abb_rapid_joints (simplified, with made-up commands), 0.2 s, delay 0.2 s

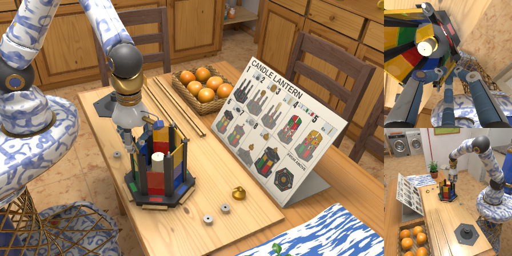R joints 23 30 -67 115 33 58 100, 147 -379 182, 0 2 -100, -89 45 1, 0, tips 0 -10 146, 6 4 146, -5 5 145. Torso joints 500. Base. Camera -291 -900 763, 63 47 -61, 62 -79 3
MoveAbsJ [23.4,30.2,-67.1,115.3,33.0,58.0,99.8], v10, fine, tool0;
g_MoveTo 0.0;
Set_thumb [0.0,-9.8,145.8];
Set_index [5.6,4.3,145.7];
Set_middle [-4.8,4.7,145.4];
Set_torso [500.0];
Set_base [0.0,0.0,0.0];

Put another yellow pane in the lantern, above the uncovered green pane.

MoveAbsJ [24.2,30.8,-66.1,115.9,34.0,56.6,99.0], v20, fine, tool0;
g_MoveTo 6.3;
Set_thumb [0.0,-14.0,145.3];
Set_index [8.9,6.4,145.2];
Set_middle [-8.0,6.9,144.9];
Set_base [0.0,0.2,0.0];
